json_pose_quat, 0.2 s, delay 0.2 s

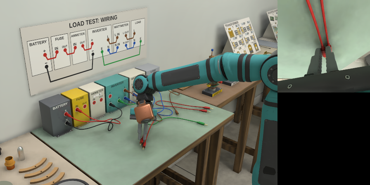R 578 11 31, -14 40 -91, -95 -32 0, 11. Camera 106 1005 742, 40 -82 -42, -90 -44 0
{"arm": {"position": [0.578, 0.011, 0.031], "rotation": [0.126, -0.793, 0.570, 0.177], "gripper": 0.011}}

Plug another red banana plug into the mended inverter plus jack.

{"arm": {"position": [0.622, -0.025, 0.088], "rotation": [0.154, -0.621, 0.758, 0.128], "gripper": 0.000}}
